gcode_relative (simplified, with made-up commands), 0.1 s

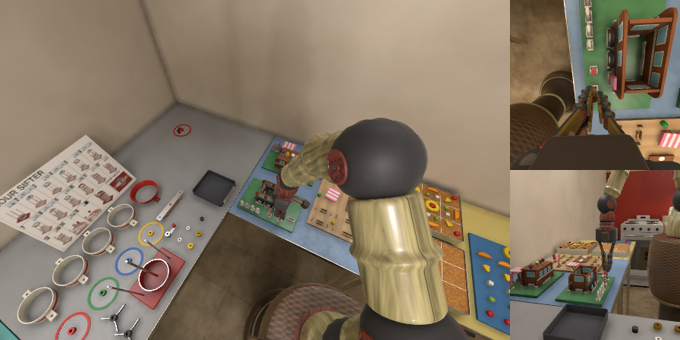R 443 176 88, 0 0 -100, 97 -25 0, 7. Base. Camera 48 209 935, 58 12 -81, 21 -98 0

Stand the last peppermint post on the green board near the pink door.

G91 G1 X0.9 Y0.1 Z-1.2 A0.0 B0.0 C0.0 S7.7
